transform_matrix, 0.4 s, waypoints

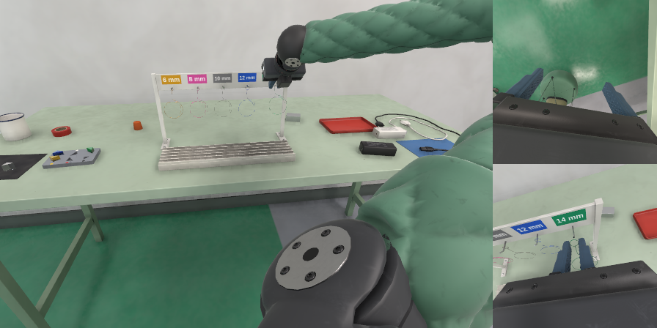R 391 -841 215, 47 -65 -60, -81 -59 0, 15. L 677 -73 162, 0 0 -100, 0 -100 0, 110. Camera 98 -85 407, 40 -76 -51, -89 -46 0
right matrix: 0.351 -0.810 0.469 0.391 -0.485 -0.586 -0.649 -0.841 0.801 0.001 -0.599 0.215; gripper: 0.015
left matrix: 1.000 0.000 -0.002 0.677 0.000 -1.000 0.002 -0.073 -0.002 -0.002 -1.000 0.162; gripper: 0.110

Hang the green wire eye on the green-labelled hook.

right matrix: 0.350 -0.811 0.469 0.399 -0.486 -0.585 -0.649 -0.851 0.801 0.000 -0.599 0.210; gripper: 0.013
left matrix: 1.000 0.000 -0.001 0.677 0.000 -1.000 0.001 -0.073 -0.001 -0.001 -1.000 0.162
